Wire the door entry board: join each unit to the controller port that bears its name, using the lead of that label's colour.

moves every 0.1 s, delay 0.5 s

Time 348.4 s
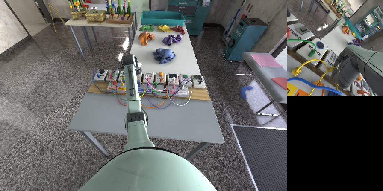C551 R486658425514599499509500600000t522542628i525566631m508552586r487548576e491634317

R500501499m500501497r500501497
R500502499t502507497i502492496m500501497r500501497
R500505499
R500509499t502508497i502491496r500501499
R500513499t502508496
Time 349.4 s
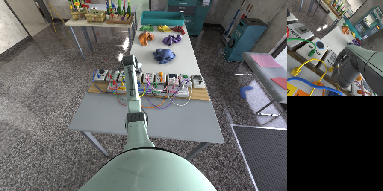C551 R486659426514599500509499600000t521544627i527565631m508553577r486551569e491635317

Rt503513495i502488495m500500499r500500499
hold
R500518498t503514495i502487495
R499509499499500500500
R500501500500500500500t504514494m500501499r500501499
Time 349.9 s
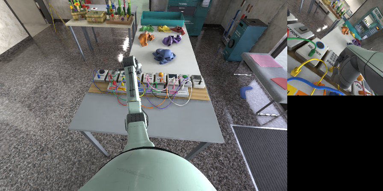C550 R486660427513599501509498600000t520543627i525564628m508553578r486551570e491635317

R502500499t505510496i502493497m500500502r500500502
Rt504501499i500504499m500497505r500499506
Rt502494501i498512501m500497509r500496509
Rt501492501i498513501m500499509r500498508
Rt501493501i498511501m499501507r500499505
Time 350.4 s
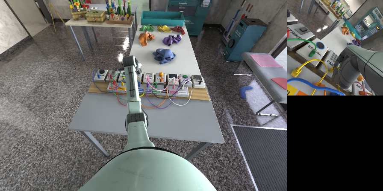C551 R486659426512599501509497600000t519543628i525564630m508554577r486551569e492635316

R500500501t500497500i499503500m499502504
Rt501500500r500500501
Rt500501500
Ri500499500
hold
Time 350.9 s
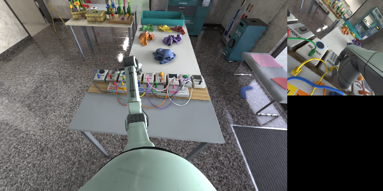C551 R486660426513599501509498600009t522536629i524577631m508551588r487548579e492635316

hold
R492497499
R483491498
R478476498
R478462498501500500500
R480454496502500500500
R483453493504500501500
